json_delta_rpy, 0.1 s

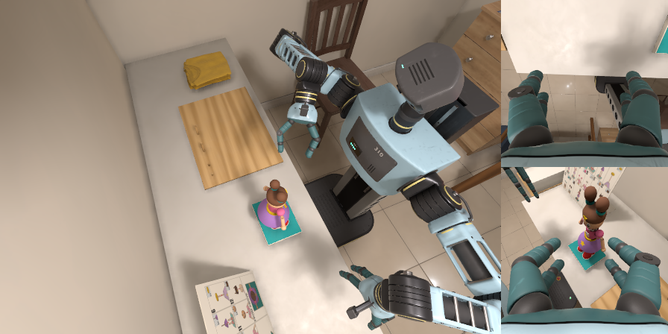R 379 -54 328, 46 63 -63, 81 -59 0, 65, tips 19 -41 132, 19 41 131, -19 41 131, -19 -41 131. L 377 361 211, 0 0 -100, 0 -100 0, 112, tips 19 66 131, 19 -66 131, -19 -66 131, -19 66 131. Base. Camera 635 244 945, -16 -43 -89, -92 39 -2

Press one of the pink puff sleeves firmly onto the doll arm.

{"right": {"position": {"x": -5.1, "y": 2.2, "z": 1.7}, "rotation": {"roll": -0.1, "pitch": 0.0, "yaw": -3.7}, "grip": 0.67, "thumb": {"thumb_x": 0.0, "thumb_y": -1.1, "thumb_z": 0.0}, "index": {"index_x": 0.0, "index_y": 1.7, "index_z": 0.0}, "middle": {"middle_x": 0.0, "middle_y": 1.7, "middle_z": 0.0}, "ring": {"ring_x": 0.0, "ring_y": -1.7, "ring_z": 0.0}}}
